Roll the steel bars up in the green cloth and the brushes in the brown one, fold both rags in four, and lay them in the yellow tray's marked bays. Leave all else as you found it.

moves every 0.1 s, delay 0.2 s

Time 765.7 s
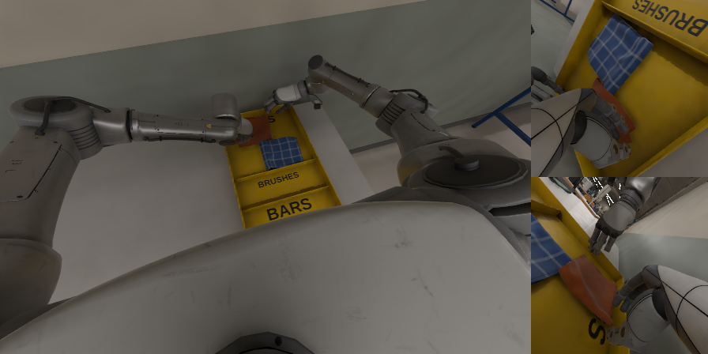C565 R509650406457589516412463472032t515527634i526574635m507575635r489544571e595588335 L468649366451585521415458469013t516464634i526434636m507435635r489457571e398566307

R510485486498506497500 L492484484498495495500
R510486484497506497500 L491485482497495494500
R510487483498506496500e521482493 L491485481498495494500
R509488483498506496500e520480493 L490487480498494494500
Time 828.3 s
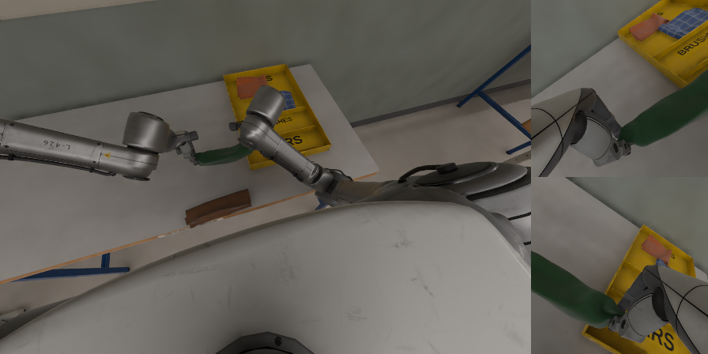C564 R488633347499598478473521594000t517539635i519553635m507548568r488546560e556633301 L437633332512598482528479406000t516463635i519447635m507451568r489453560e368533286

Rt506543477 Lt506456477
Rt506543477 Lt506456477 B500499500
Rt506543477 Lt506456477
Rt506543477 Lt506456477 B500499500
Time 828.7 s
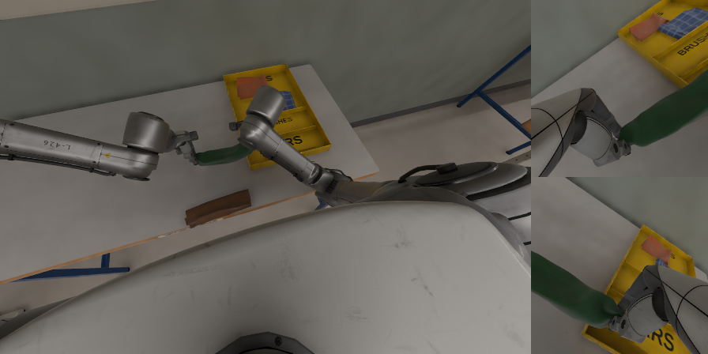C564 R489633347499598478473521594000t517539635i519553635m507548568r488546560e556633301 L437633332513598482528479406000t516463635i519447635m507451568r489453560e368533286

Rt506543477 Lt506456477 B500499500
Rt506543477 Lt506456477 B500498500
Rt506543477 Lt506456477 B500497500
Rt506543477 Lt506456477 B500497500
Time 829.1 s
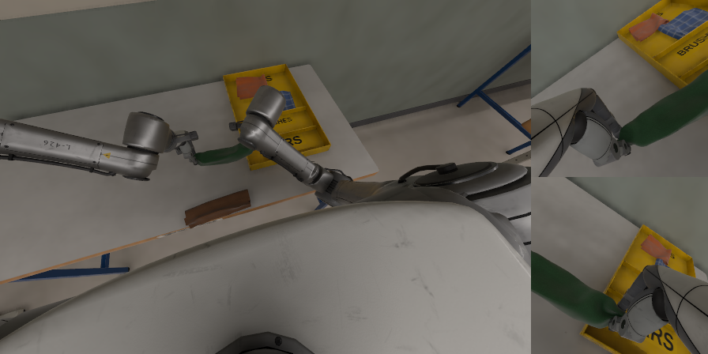C564 R488633347499598478473521594000t517539635i519553635m507548568r488546560e556633301 L437633332513598482528479406000t516463635i519447635m507451568r489453560e368533286

Rt506543477 Lt506456477 B500497500
Rt506543477 Lt506456477 B500497500
Rt506543477 Lt506456477 B501496500
Rt506543477 Lt506456477 B501496500
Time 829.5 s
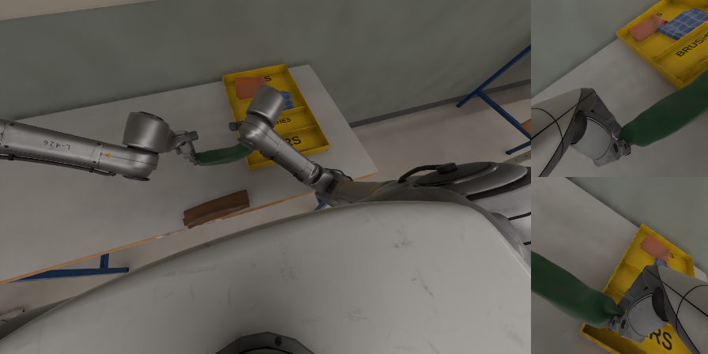C564 R488633347499598478473521594000t517539635i519553635m507548568r488546560e556633301 L437633332513598482528479406000t516463635i519447635m507451568r489453560e368533285

Rt506543477 Lt506456477 B500496500
Rt506543477 Lt506456477 B500496500
Rt506543477 Lt506456477 B500495500
Rt506543477 Lt506456477 B501495500
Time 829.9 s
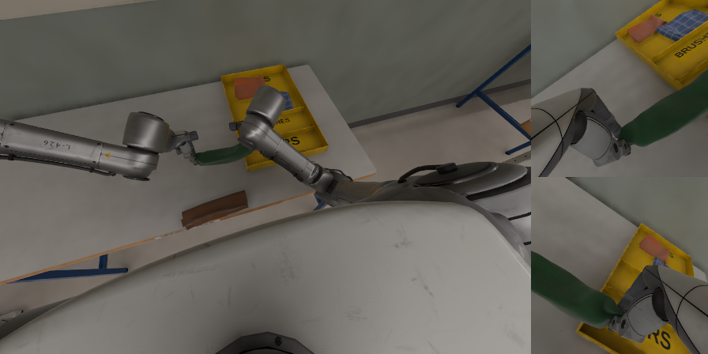C564 R488633347499598478473521594000t517539635i519553635m507548568r488546560e556633301 L437633332513598482528479406000t516463635i519447635m507451568r489453560e368533285

Rt506543477 Lt506456477 B501495500
Rt506543477 Lt506456477 B501495500
Rt506543477 Lt506456477 B500494500
Rt506543477 Lt506456477 B500494500
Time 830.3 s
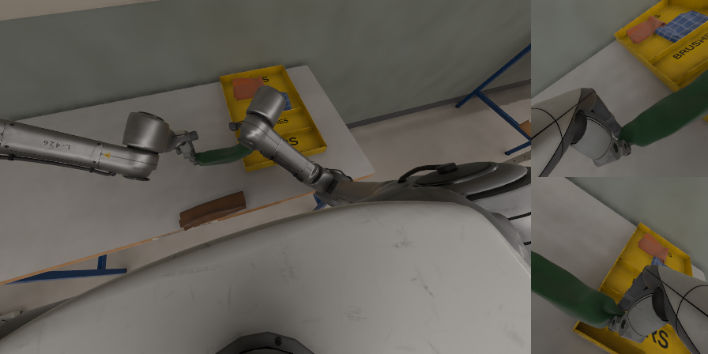C564 R488633347499598478473521594000t517539635i519553635m507548568r488546560e556633301 L437633332513598482528479406000t516463635i519447635m507451568r489453560e368533285

Rt506543477 Lt506456477 B500495500
Rt506543477 Lt506456477 B501495500
Rt506543477 Lt506456477 B501494500
Rt506543477 Lt506456477 B501494500
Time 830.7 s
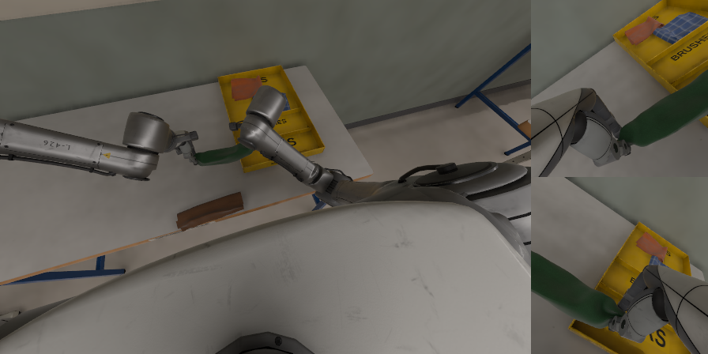C564 R488633347499598478473520594000t517539635i519553635m507548568r488546560e556633301 L437633332512598482528479406000t516463635i519447635m507451568r489453560e368533286

Rt506543477 Lt506456477 B500494500
Rt506543477 Lt506456477 B500495500
Rt506543477 Lt506456477 B500495500
Rt506543477 Lt506456477 B501495500
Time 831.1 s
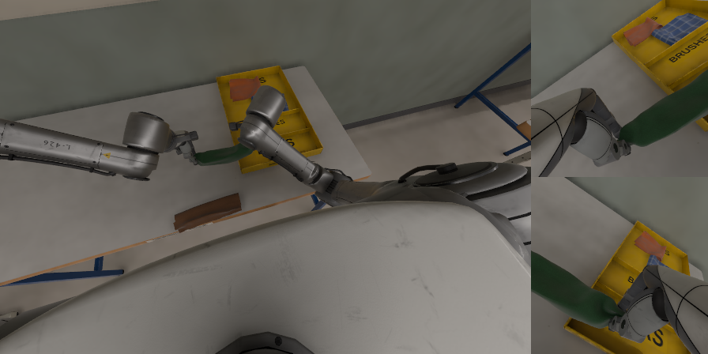C564 R488633347499598478473521594000t517539635i519553635m507548568r488546560e556633301 L437633332512598482528479406000t516463635i519447635m507451568r489453560e368533285

Rt506543477 Lt506456477 B501495500
Rt506543477 Lt506456477 B501495500
Rt506543477 Lt506456477 B500495500
Rt506543477 Lt506456477 B500495500
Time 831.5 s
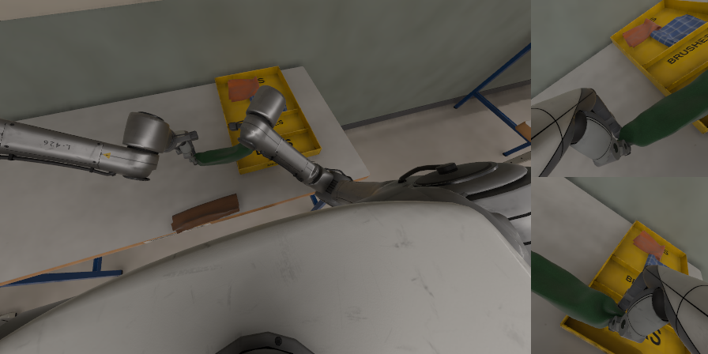C564 R488633347499598478473521594000t517539635i519553635m507548568r488546560e556633301 L437633332513598482528479406000t516463635i519447635m507451568r489453560e368533285

Rt506543477 Lt506456477 B500496500
Rt506543477 Lt506456477 B500496500
Rt506543477 Lt506456477 B500496500
Rt506543477 Lt506456477 B501497500
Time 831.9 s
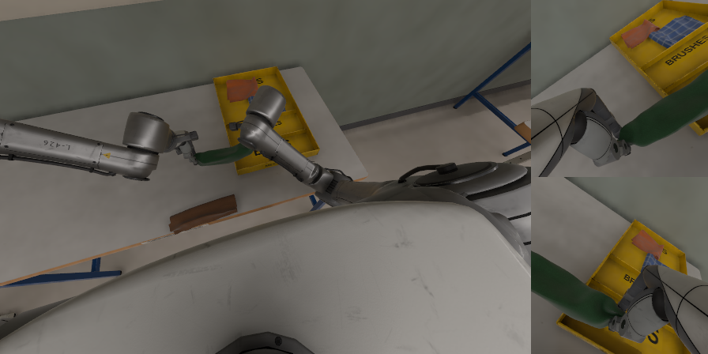C564 R488633347499598478473520594000t517539635i519553635m507548568r488546560e556633301 L437633332512598482528479406000t516463635i519447635m507451568r489453560e368533286

Rt506543477 Lt506456477 B501497500
Rt506543477 Lt506456477
Rt506543477 Lt506456477 B500498500
Rt506543477 Lt506456477 B500498500
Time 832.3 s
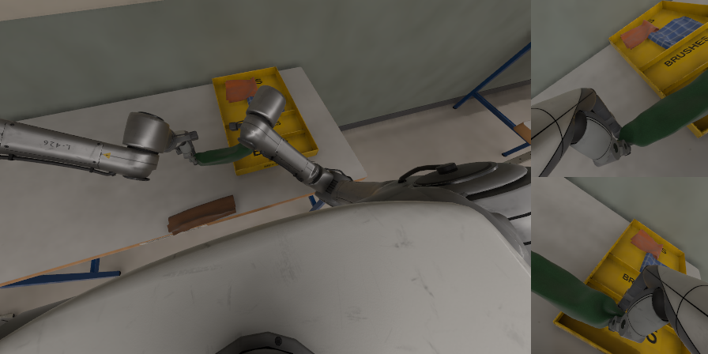C564 R488633347499598478473521594000t517539635i519553635m507548568r488546560e556633301 L437633332513598482528479406000t516463635i519447635m507451568r489453560e368533285

Rt506543477 Lt506456477
Rt506543477 Lt506456477 B500499500
Rt506543477 Lt506456477
Rt506543477 Lt506456477
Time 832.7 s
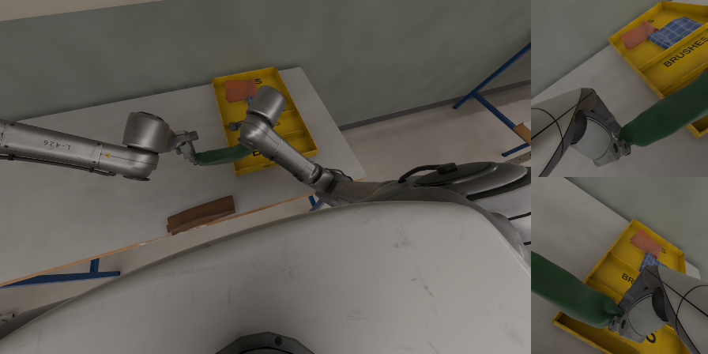C564 R488633347499598478473521594000t517539635i519553635m507548568r488546560e556633301 L437633332512598482528479406000t516463635i519447635m507451568r489453560e368533285

Rt506543477 Lt506456477
Rt506543477 Lt506456477 B500499500
Rt506543477 Lt506456477i509541472
Rt506543477 Lt506456477 B500498500
Rt506543477 Lt506456477
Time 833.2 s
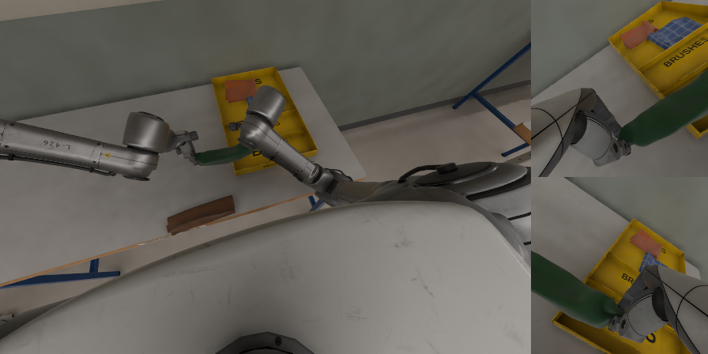C564 R489633347499598478473521594000t517539635i519553635m507548568r488546560e556633301 L437633332513598482528479406000t516463635i519447635m507451568r489453560e368533286

Rt506543477 Lt506456477 B500498500
Rt506543477 Lt506456477 B501497500
Rt506543477 Lt506456477 B501497500
Rt506543477 Lt506456477 B500497500
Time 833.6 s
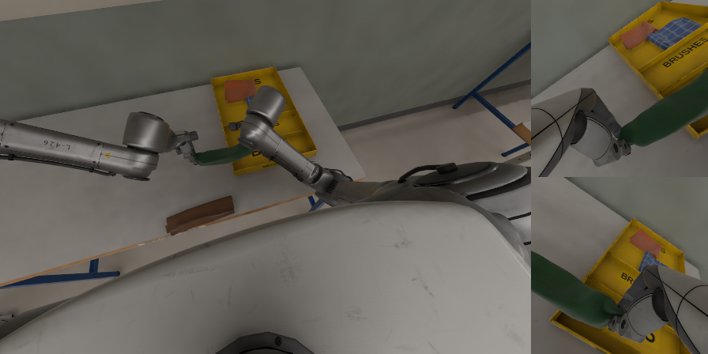C564 R488633347499598478473521594000t517539635i519553635m507548568r488546560e556633302 L437633332513598482528479406000t516463635i519447635m507451568r489453560e368533286

Rt506543477 Lt506456477 B500496500
Rt506543477 Lt506456477 B500496500
Rt506543477 Lt506456477 B500496500
Rt506543477 Lt506456477 B500496500
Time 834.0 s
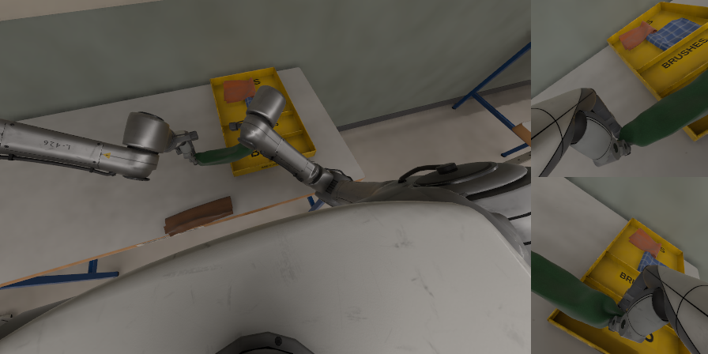C564 R489633347499598478473521594000t517539635i519553635m507548568r488546560e556633301 L437633332513598482528479406000t516463635i519447635m507451568r489453560e368533286

Rt506543477 Lt506456477 B501495500
Rt506543477 Lt506456477 B501495500
Rt506543477 Lt506456477 B501495500
Rt506543477 Lt506456477 B500495500
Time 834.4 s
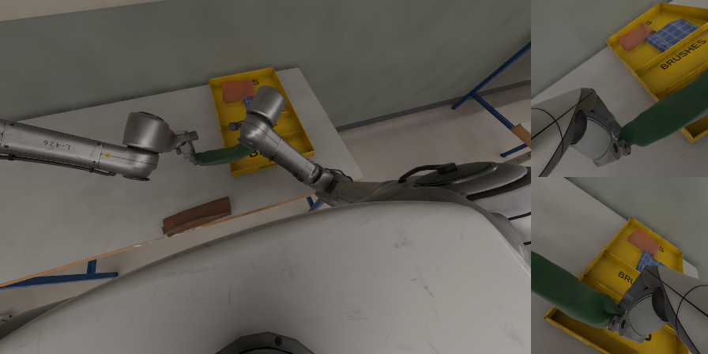C564 R488633347499598478473521594000t517539635i519553635m507548568r488546560e556633302 L437633332513598482528479406000t516463635i519447635m507451568r489453560e368533286

Rt506543477 Lt506456477 B500494500
Rt506543477 Lt506456477 B501494500
Rt506543477 Lt506456477 B501494500
Rt506543477 Lt506456477 B500495500
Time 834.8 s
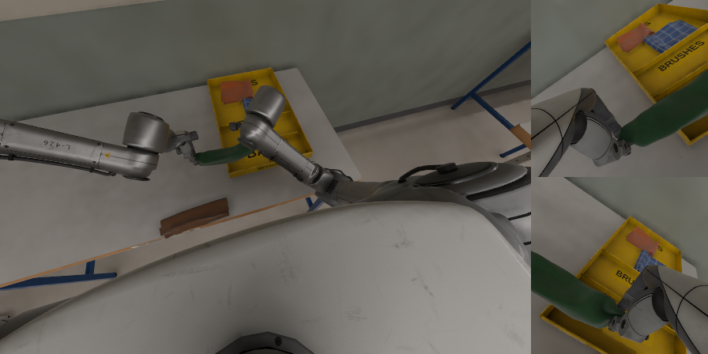C564 R489633347499598478473520594000t517539635i519553635m507548568r488546560e556633302 L437633332513598482528479406000t516463635i519447635m507451568r489453560e368533286

Rt506543477 Lt506456477 B500495500
Rt506543477 Lt506456477 B501494500
Rt506543477 Lt506456477 B501494500
Rt506543477 Lt506456477 B501495500
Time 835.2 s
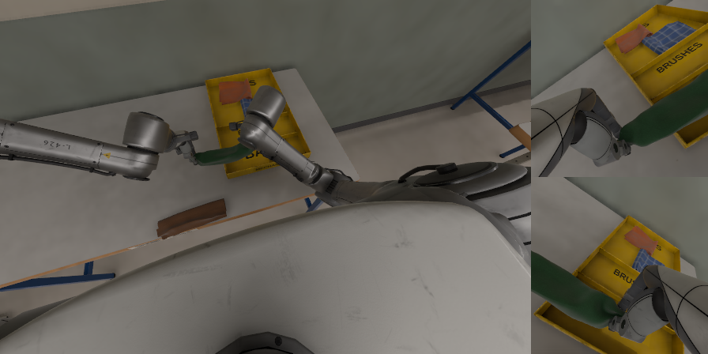C564 R488633347499598478473521594000t517539635i519553635m507548568r488546560e556633302 L437633332513598482528479406000t516463635i519447635m507451568r489453560e368533286

Rt506543477 Lt506456477 B500495500
Rt506543477 Lt506456477 B500495500
Rt506543477 Lt506456477 B500495500
Rt506543477 Lt506456477 B501495500
